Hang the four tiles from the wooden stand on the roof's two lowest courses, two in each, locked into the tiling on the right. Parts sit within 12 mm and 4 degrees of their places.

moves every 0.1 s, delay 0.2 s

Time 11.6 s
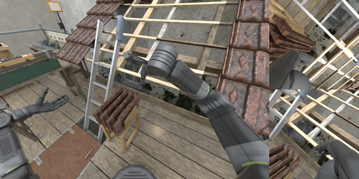C542 R510570353480595523517481597096t515488623i521606624m504606625r487607622l472604602e583574312 L385595351554457572485410458096t515512623i521394624m504394625r487393622l472396602e403625252 E500540

B544458549
B542460547
B536466541
B528474532
B517483521
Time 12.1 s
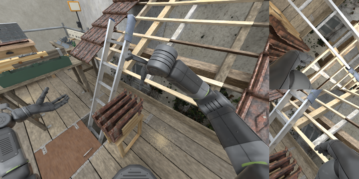C542 R509571353479595521517482597096t515488623i521606624m504606625r487607622l472604602e579574308 L384595350554458573486410459096t515512623i521394624m504394625r487393622l472396602e399625248 E500540

B508492510
B506492508
B511483516
B521470529
B529460539
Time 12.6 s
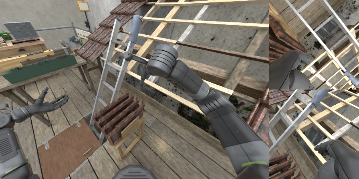C542 R510571353479595522517481597096t515488623i521606624m504606625r487607622l472604602e582574312 L385595350554457573485410458096t515512623i521394624m504394625r487393622l472396602e402625250 E500540

B535453546
B537450549
B537451549
B533456544
L497500499 B527463537
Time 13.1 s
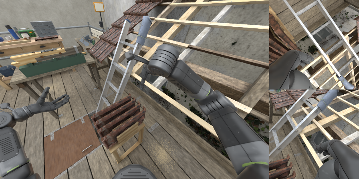C542 R511571353479595522517482597096t515488623i521606624m504606625r487607622l472604602e581575309 L385594351554458573486410459096t515512623i521394624m504394625r487393622l472396602e399625250 E500540

B520473528
B512485517
hold
hold
hold
